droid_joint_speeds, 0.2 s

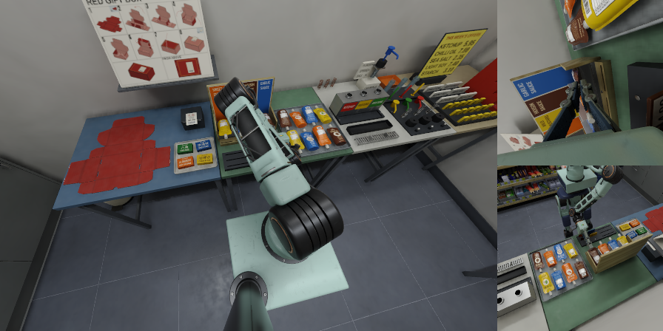R joints -16 81 -35 125 -3 -94 -55, 569 -125 79, 95 1 -31, -31 -1 -95, 5. Torso joints 438. Base. Camera -15 121 757, 49 -10 -87, -20 -98 0

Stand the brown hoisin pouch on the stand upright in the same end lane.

[-0.01, -0.03, -0.02, 0.10, -0.02, -0.07, 0.00, 0.95, 0.000, 0.000, 0.000, 0.00]
